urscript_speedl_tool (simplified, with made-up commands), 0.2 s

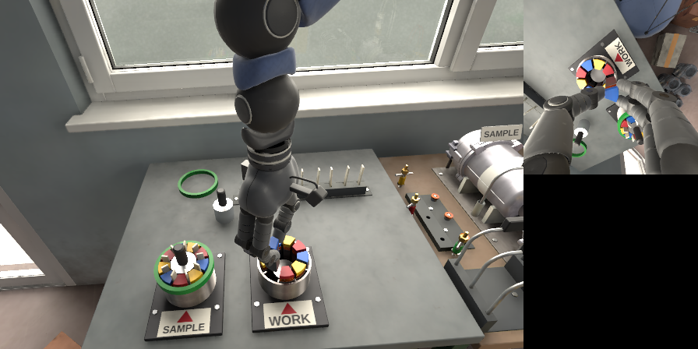R 3 429 341, 1 100 -1, -59 0 -81, 15, tips 0 -19 176, 15 19 178, -15 19 178. Base. Camera 593, -2 63 77, 100 4 0

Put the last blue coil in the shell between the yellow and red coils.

speedl(in_tool([-0.001, -0.005, 0.032, -0.09, -0.02, -0.01]), a=5)
rq_move(254)
set_thumb([0.000, 0.000, 0.000])
set_index([0.000, 0.000, 0.000])
set_middle([0.000, 0.000, 0.000])
set_base([0.000, 0.000, 0.00])
